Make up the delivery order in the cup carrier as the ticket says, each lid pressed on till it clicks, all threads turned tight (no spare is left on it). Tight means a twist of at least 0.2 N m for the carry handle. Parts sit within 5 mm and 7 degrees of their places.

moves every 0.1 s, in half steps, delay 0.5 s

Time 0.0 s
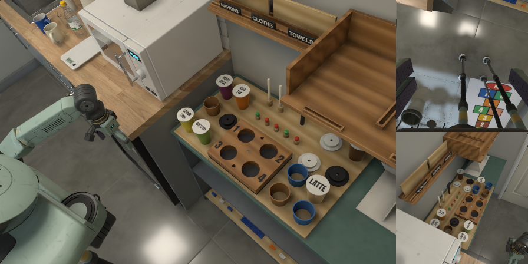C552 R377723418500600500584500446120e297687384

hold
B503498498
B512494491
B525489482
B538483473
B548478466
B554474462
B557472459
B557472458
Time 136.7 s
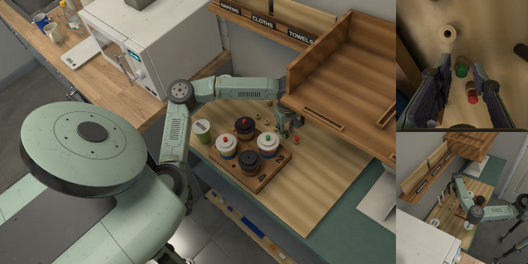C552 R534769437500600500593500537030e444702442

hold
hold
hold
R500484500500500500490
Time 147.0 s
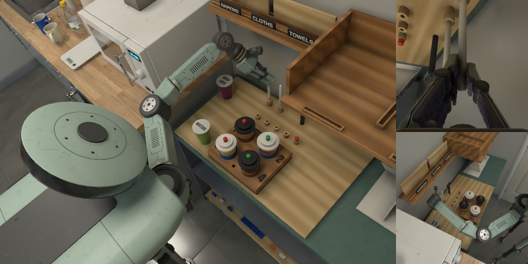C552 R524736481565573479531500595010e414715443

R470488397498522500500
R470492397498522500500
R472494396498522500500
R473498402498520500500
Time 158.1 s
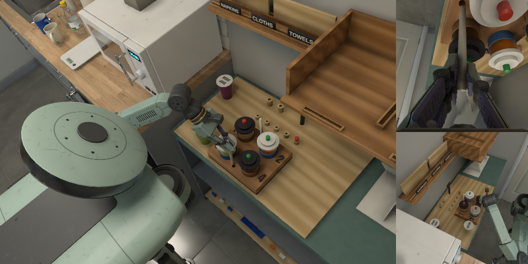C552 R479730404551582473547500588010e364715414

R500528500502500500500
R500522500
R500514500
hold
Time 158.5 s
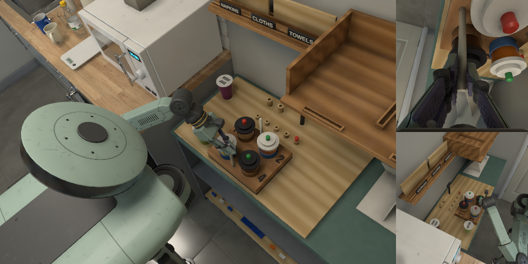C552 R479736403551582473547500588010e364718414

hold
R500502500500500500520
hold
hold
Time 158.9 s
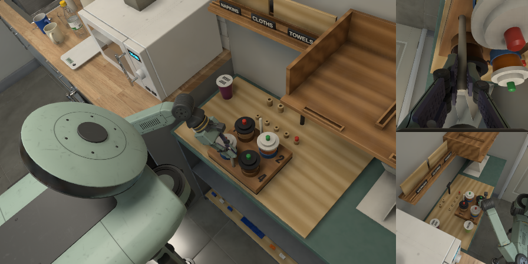C552 R479741404551582473547500588010e363721413

hold
R500500500
hold
R496494502
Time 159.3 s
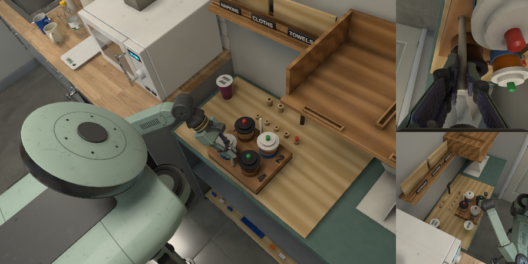C552 R479742404551582473547500588012e363722413

R489484505
R481468510
R473456513
R470450516
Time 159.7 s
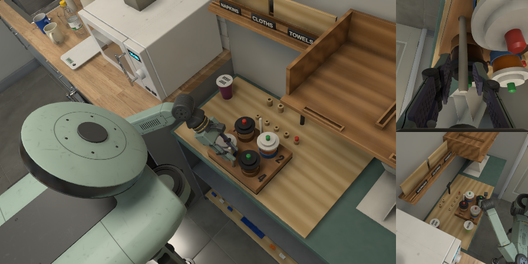C552 R479742403551582473547500588031e363722413

R468450516
R484462520496494504516
R509478525489480511500
R540494532480462522500e527412521
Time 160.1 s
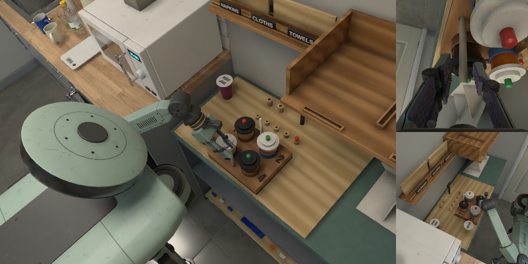C552 R476737405551582473547499588031e362721411

R565506541473442531500
R584516549472430535500
R590520552474422535500e590390544
R590522552476420533500e599438559
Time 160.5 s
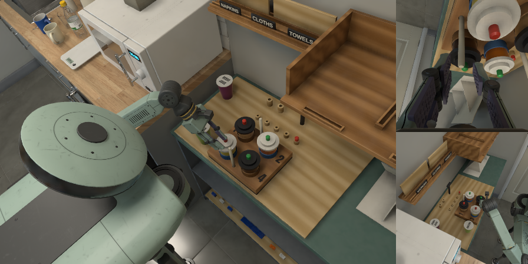C552 R471728409550582474544502590032e360718409

R590524552477418531500e607484572
R587528555479416529500e607506570
R583530559481414530500e608508562
R578532564483412528500e607510552
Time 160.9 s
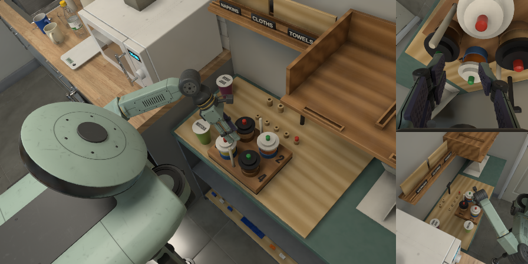C552 R485730417541588477502525597047e370697416

R572534564487414528500e601506539
R568538565489412525500e596510531
R564538565491412523500e593500522
R562538567495410523500e595508519
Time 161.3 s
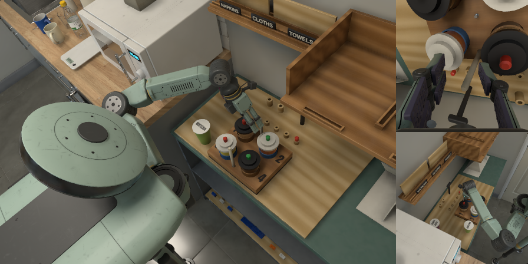C552 R503735428532593483443533575047e392689429

R560536570497410523500e598508513
R562536567498412522500e603504504
R564530567502414522500e610496496
R561524556506424519500
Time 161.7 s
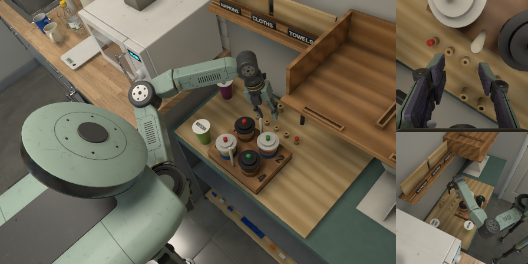C552 R518742441521597489406523524047e413691437

R552518536506440515500
R540512516505464509500
R526506499
R513502492502496500500
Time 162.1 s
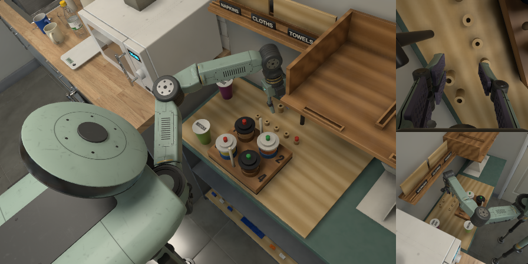C552 R531749455509599495408506462047e434692440

hold
hold
R500502500
hold
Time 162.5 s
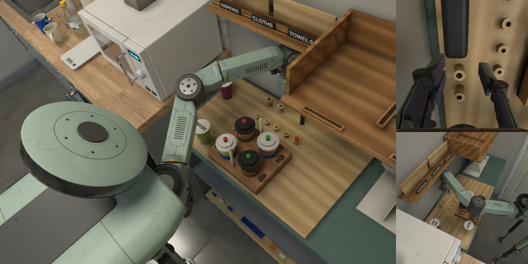C552 R541752461500600500427500432047e453692437

hold
hold
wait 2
R511502491
R522504479
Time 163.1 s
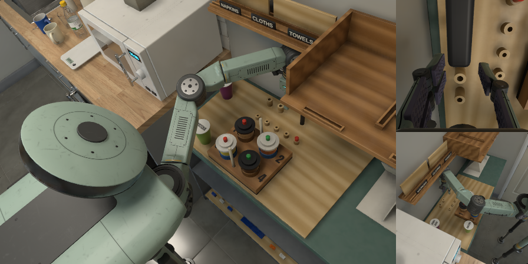C552 R542752460500600500427500431047e454692437

R534504466
R538504462
R536502464
R529502473
R516502484
hold
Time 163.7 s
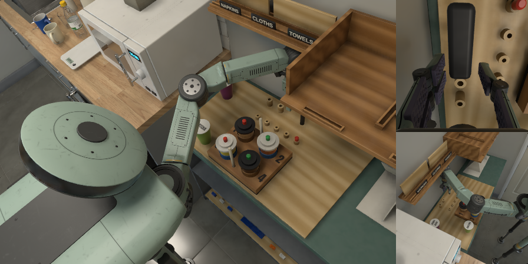C552 R545752458500600500427500431047e456692437

hold
R500498500500500500466
hold
R500500500
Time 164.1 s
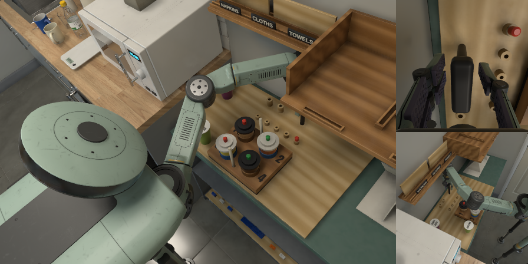C552 R551753451500600500427500431047e462692435

hold
hold
hold
hold
hold
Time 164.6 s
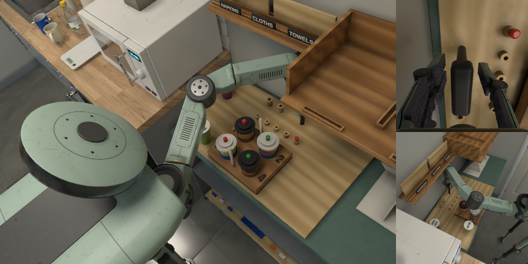C552 R552753451500600500427500431043e463693435

R500500500500500500494
hold
hold
hold
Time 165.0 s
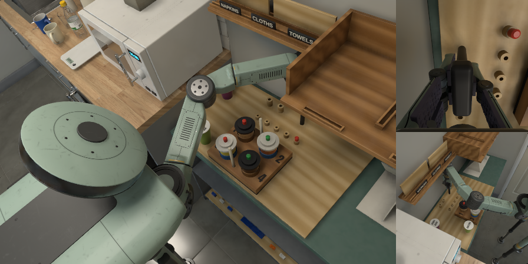C552 R552753451500600500427500431018e463693435

hold
R500486500500500500490
R498472498
R487468489502500496500
R469478479505500493500e451490512
R446490466507500491500e422502523
R431494456507502491500e406516527
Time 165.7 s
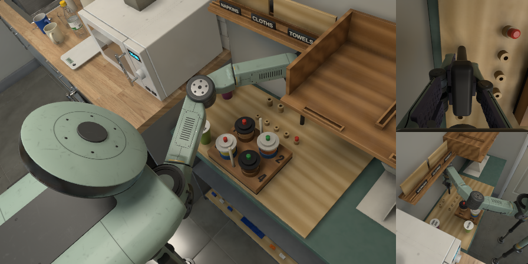C552 R552753451500600500427500431017e463693435

R426476452505502493500e409504518
R433452455
R441432458e449482498
R445420460496500502500e462492498
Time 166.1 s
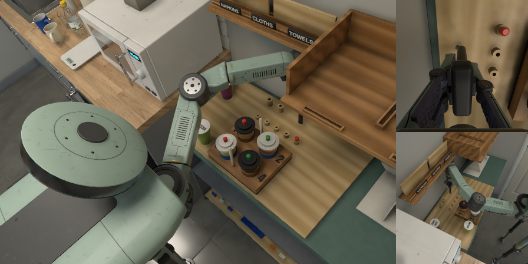C552 R548748448503600503427505431017e458690435

R443416460494500503500e463486494
R439420457494502503500
R430430454494502505500
R422444454495502507500
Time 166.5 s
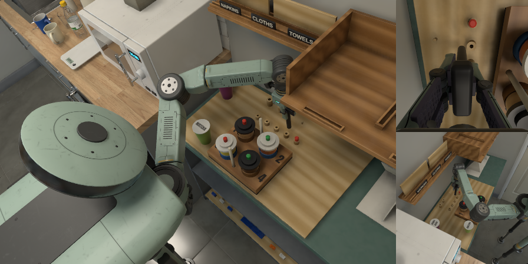C552 R533741438508599507427510432017e440689439

R415470459495500511500
R411498462495500511500e439500491
R418530467495500509500e433514493
R428556470495502507500e433516491
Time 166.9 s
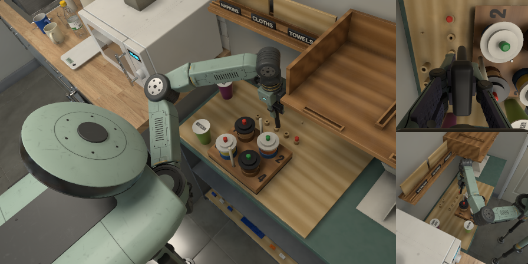C552 R521725430508600504426509433017e430686437

R447568478
R470562487
R487546495
R498526500
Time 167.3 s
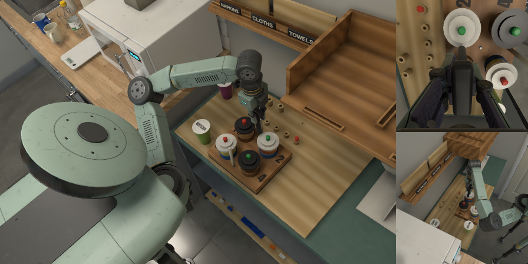C552 R503721422503600502426503433017e417682435

R500512500
hold
hold
R500498500
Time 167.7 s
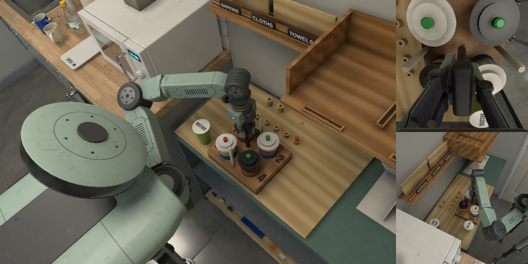C552 R494733418500600501425501433017e406686434

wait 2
R498512500
R496524500
R498530498
R498526498
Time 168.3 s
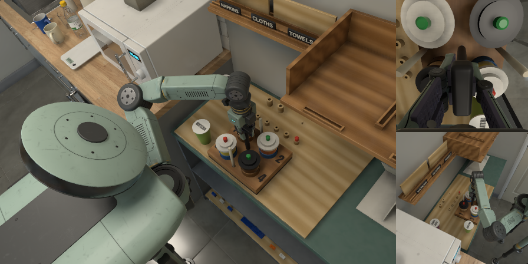C552 R494736418500600500425500433017e406688434

R500514500
hold
hold
R498502498500542500500
R498502498500586500500e508546519
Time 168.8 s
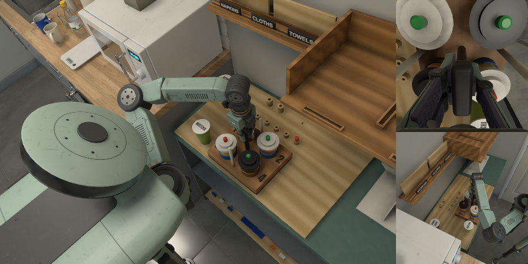C552 R493740418500600500426500433017e405689435

R498502498500608500500
R498502498500610500500e503522508
R498502498500612500500e498508502
R498502498500610500500e496498498
